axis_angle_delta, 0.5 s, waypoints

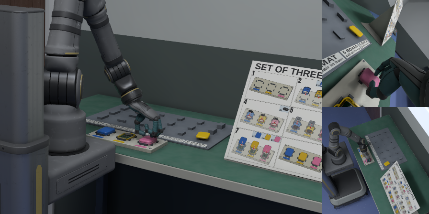R 320 -115 20, 0 0 -100, 0 -100 0, 8, tips 14 23 90, 16 50 90, 5 36 61. Base. Camera -993 -824 503, 86 44 -25, 47 -88 6

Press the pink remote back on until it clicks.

position: 0.0 0.0 -1.2; gripper: 0.9; thumb: 0.0 0.1 0.0; index: -0.2 0.4 0.2; middle: 0.0 0.0 0.2
